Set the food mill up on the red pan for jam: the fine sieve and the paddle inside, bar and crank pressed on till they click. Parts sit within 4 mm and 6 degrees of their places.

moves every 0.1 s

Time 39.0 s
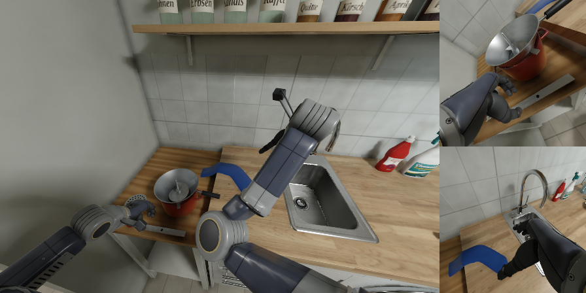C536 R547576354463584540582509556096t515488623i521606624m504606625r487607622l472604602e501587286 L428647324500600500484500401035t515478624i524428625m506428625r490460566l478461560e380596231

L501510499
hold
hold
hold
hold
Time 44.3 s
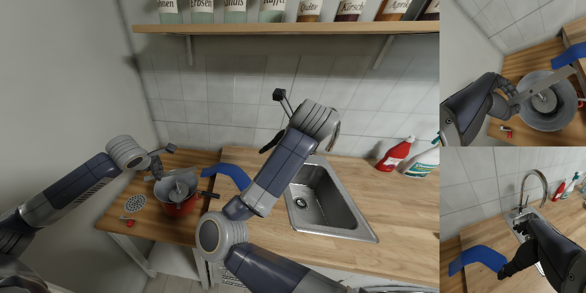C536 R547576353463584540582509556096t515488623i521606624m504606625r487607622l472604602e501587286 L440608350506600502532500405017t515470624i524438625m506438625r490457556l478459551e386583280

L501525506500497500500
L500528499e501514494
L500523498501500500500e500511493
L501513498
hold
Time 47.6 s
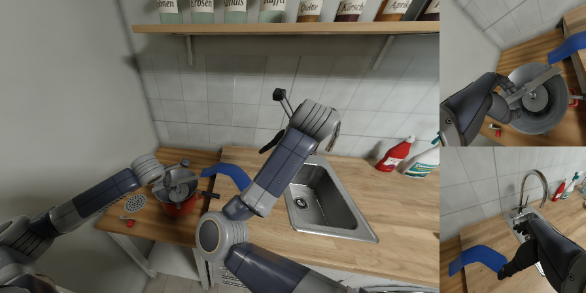C536 R547576353463584540582509556096t515488623i521606624m504606625r487607622l472604602e501587286 L447623349502600502536501407044t515482624i524424625m506424625r490459559l478459553e389590281

L515505491498500504500l500501504
L507509495r500500503l500500503
L502511497r500500502l500500502
L500513498r500500502
L501517498
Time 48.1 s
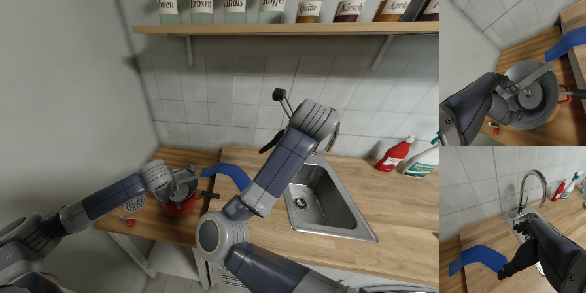C536 R547576354463584541582509556096t515488623i521606624m504606625r487607622l472604602e501587287 L449626349500600503536503407048t515485624i524422625m506422624r490459564l478460558e391591284

L501521498i499499501r500500502l501500501
L500525498i499498501l501500501
L500525498m501498502r500501501
Li500496502l500500501
Lm501497503
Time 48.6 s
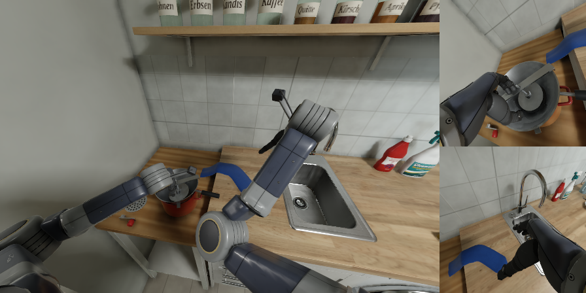C536 R547576354463584541582509556096t515488623i521606624m504606625r487607622l472604602e501588288 L449627350499600508536507407047t515485624i524424624m506423624r490460566l479461559e391593284

Li500495502m501496503
L500523497t500495500i500501502m501501503
L500515497i500503501m501503502
L500505498t500495500e501494505
L501489498t500495500i499505500m500504501e501487509
L501473497t500496500i499505500m500505500e501483510
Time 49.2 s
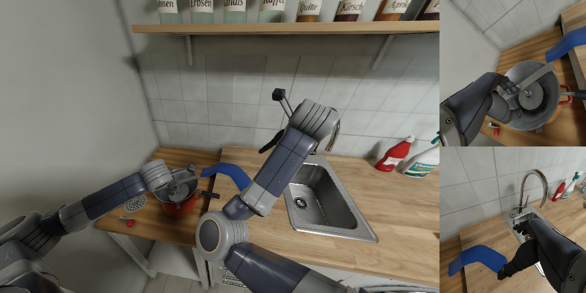C536 R547576354463584540582509556096t515488623i521606624m504606625r487607622l472604602e501587286 L449625348499600502536502407039t515480624i524426625m507425626r490460566l479461560e392589284

L501466497t500496500i500505500m500505500
L502472496t501489498i500505499m500506498r500500499l500500499
L502485497t500498500i500502500m500502500r500500501l500501500
Lt501487497i499506499m500506498r500500499l500500499
Lt499504501i500499501m500499501r500500501l501500501
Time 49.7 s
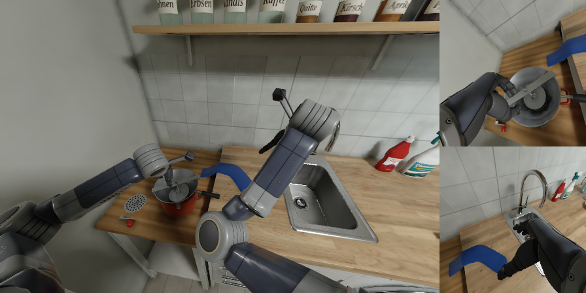C536 R547576353463584540582509556096t515488623i521606624m504606625r487607622l472604602e501587286 L449614348500600500536500407025t516472624i523432625m506432625r490460566l478461559e392585287

hold
hold
hold
hold
hold
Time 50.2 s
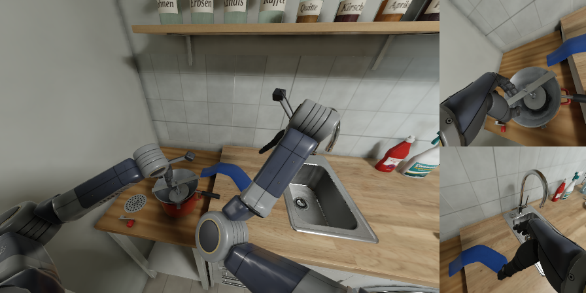C536 R547576353463584540582509556096t515488623i521606624m504606625r487607622l472604602e501587286 L449614348500600500536500407030t515475625i523431626m506431625r490460566l479461560e392585287

hold
B497497504
B488489517
B477478535
B468469549
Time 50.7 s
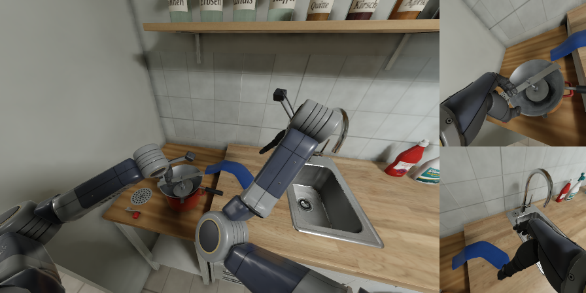C537 R547577352463584540582509556096t515488623i521606624m504606625r487607622l472604602e502587285 L450615346500600499536499407030t515475625i523431626m506431625r490460566l479461560e393584289

B464464554
B465465552
B471471544
B481482530
B493493512
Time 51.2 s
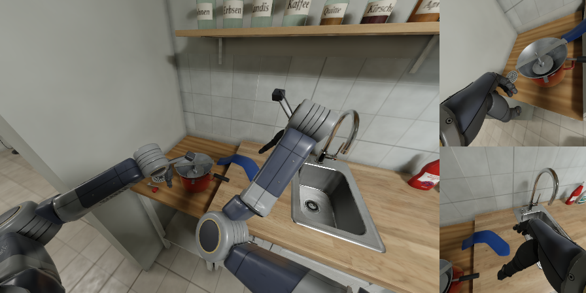C536 R546576354463583541582509556096t515488623i521606624m504606625r487607622l472604602e500587289 L449614349500600501536501407030t515475625i523431626m506431625r490460566l479461560e390585290

hold
hold
hold
hold
hold
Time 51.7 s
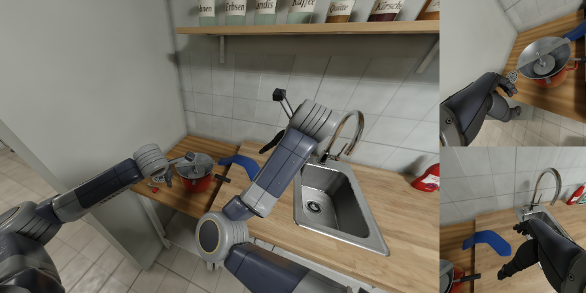C536 R547576353463584540582509556096t515488623i521606624m504606625r487607622l472604602e501587286 L449614347500600500536500407030t515475625i523431626m506431625r490460566l479461560e392585287

L502498497
hold
hold
hold
Li500499500
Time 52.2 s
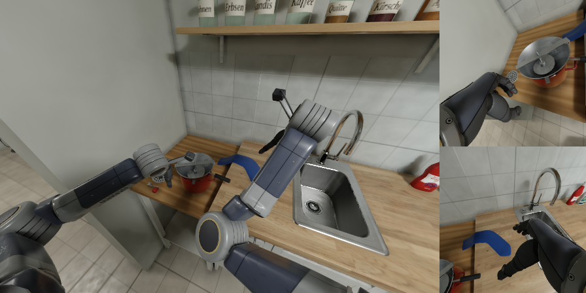C536 R547576353463584540582509556096t515488623i521606624m504606625r487607622l472604602e501587285 L449614347500600500536500407030t515475625i523431626m506431625r490460566l479461560e392585287

Lt500505501i500493501m499505497
Lt500516502i497481502m499517485
L501499499t500528500i496471500m499525467
Lt500531498i495471497m500520456
Lt501523497i494481496m501509466
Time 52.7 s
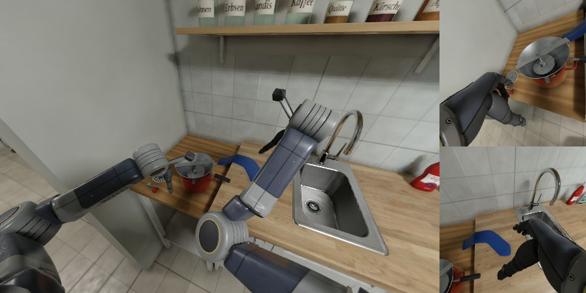C536 R547576353463584540582509556096t515488623i521606624m504606625r487607622l472604602e501587286 L449614348500600500536500407062t515505625i519399626m505457586r490460566l479461560e392585287

Lt500512497m501501484
Lt500504499m501500494
Lm500500497
L500500499t500491501i499505501
L497504501502497498500t500484501i499512502
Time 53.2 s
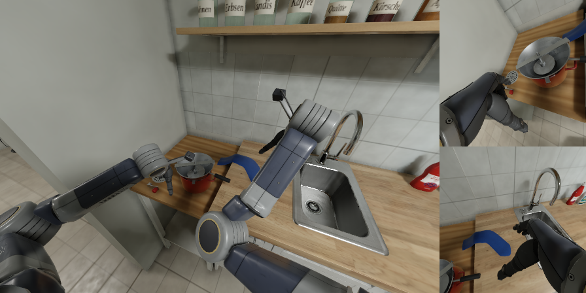C536 R547576353463584540582509556096t515488623i521606624m504606625r487607622l472604602e501587286 L449614348500600500536500407070t515511623i515395624m506457575r490460566l479461560e392585287

L492508503504494496500t500485499
L487513506506491495500t500489494i500513495
L483517508508489494500t500489488i500511491
L481519509509488492500t501489484i501512485
L480519509509487492500t501490487i501511486e495522475
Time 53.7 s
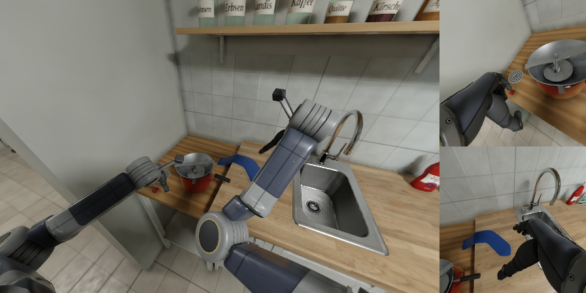C536 R547576353463584540582509556096t515488623i521606624m504606625r487607622l472604602e501587286 L440623353511598514554506416034t516486611i515419614m506457574r490460566l479461560e389594277

L481519508509487492500t500495497i501505498m500500499r500500499l500500499e498521476
L481519509510487492500t500487497i501513497m500500497r500500497l500500498e502523477
L481520509510486492500t500497499i500500499m501500500r500500499l500501500e504524477
L481520508509486492500t501488495i502510494m500500499r500499499l500500499e506523479
L482519508509487492500t500505499i500496498m500500502r500500502l500500501e508522480
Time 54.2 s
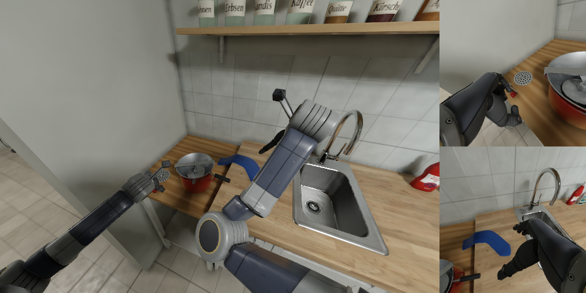C536 R547576353463584540582509556096t515488623i521606624m504606625r487607622l472604602e501587286 L430634359520592535574509434017t516475606i517429608m506456573r490460565l479461559e390607265

L482519509509487492500r500500501e510522482
L482520509509487492500e512521483
L482520509510487492500e513520485
L481520509510487492500
L481520509509487492500
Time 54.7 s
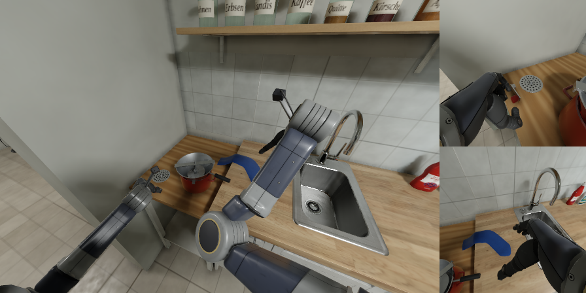C536 R547576354463584540582509556096t515488623i521606624m504606625r487607622l472604602e501587286 L419645365522580555589506455026t516481606i516425608m506456574r490460566l479461559e397618256

L482519509509487492500
L484518508508488492500
L487514506507490494500e511509498
L492509504505493497500
L497504501502497499500
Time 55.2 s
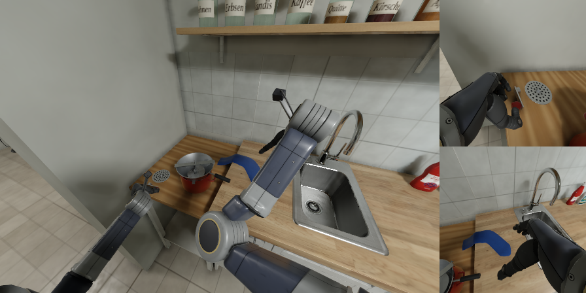C536 R547576354463584540582509556096t515488623i521606624m504606625r487607622l472604602e501587286 L412653370520571568596500472026t516481606i516425608m506456575r490460566l479461559e404624253

L500501499
L500499499500500500500
hold
L501501500t501496500i501505500
L503510503
L504519507t501496500i501505500
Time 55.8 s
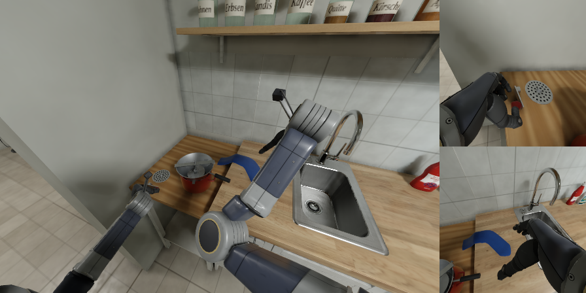C536 R547576354463584540582509556096t515488623i521606624m504606625r487607622l472604602e501587286 L412655371520571568596500472022t517479606i517428608m506456575r490460566l479461559e405625253

L504521508i500505500
L504518507i500505500
L503512504t500498500i500505500e501499507
L501506502t500497500i500505500
Lt500496500i500505500
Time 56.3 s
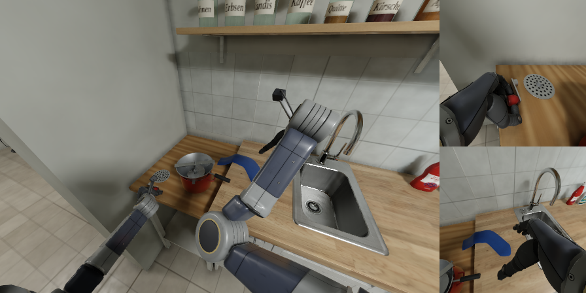C536 R547576353463584540582509556096t515488623i521606624m504606625r487607622l472604602e501587286 L413664374520571568596500472015t517476606i517435608m506457574r490460566l479461559e407626256

L501500499t501496500i501505500
Lt501496500i501505500
Lt500500499i500501499
Lt500497498i501504497m500500498r500500499l500500499
Lt500494497i501507496m500500497r500500497l500500497
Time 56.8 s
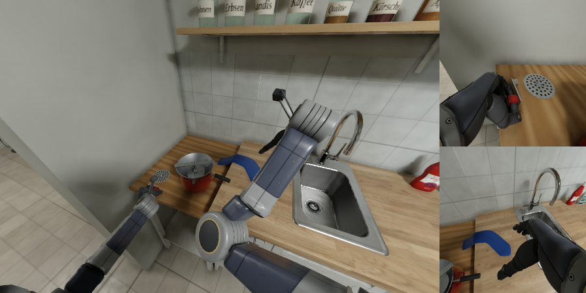C536 R547576353463584540582509556096t515488623i521606624m504606625r487607622l472604602e501587286 L413664374520571568596500472011t517473606i518438608m506457574r490460566l479461559e407626257

Lt500492497i501508496l501500497
Lm500500497r500500497
L501497499t500497498i501506497m500500497r500500497l501499498
L501489499t500499499i501504498m500500497l500500498
L500479499499501501500t500500499i501505498m500500497r500500497l500500498
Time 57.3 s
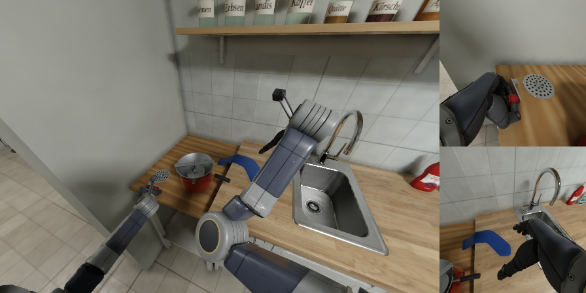C536 R547576353463584540582509556096t515488623i521606624m504606625r487607622l472604602e501587286 L414662374520571568596500472009t518471606i518437608m506456569r490460561l479460555e407626257

L500474500495504505500m500500497r500500497l500500498
L501473500492507510500m500500497l500499498e481481515
L502472501490509512500e480477518
L503473501490509512500t500498499m500499498r499499499l500499499e483477520
L506473501490509512500m500499498l500499499e486477521
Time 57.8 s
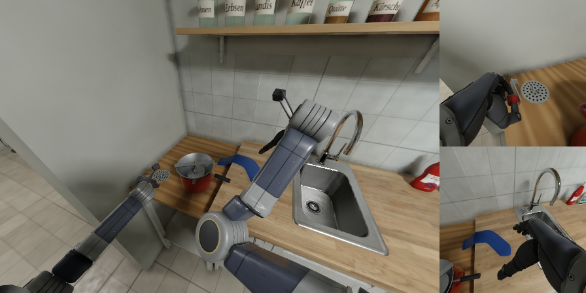C536 R547576353463584540582509556096t515488623i521606624m504606625r487607622l472604602e501587286 L413650374516581556592509461010t518472606i518438608m506456566r491460558l479460553e398616264

L510474500489509512500e489476523
L514475501489509512500i501505497r500499499l500499499e493476526
L517477502490509512500t499498498m500500499e496477527
L521479502490509512500e500478529
L524480502490509512500r500499499l500500499e505478530
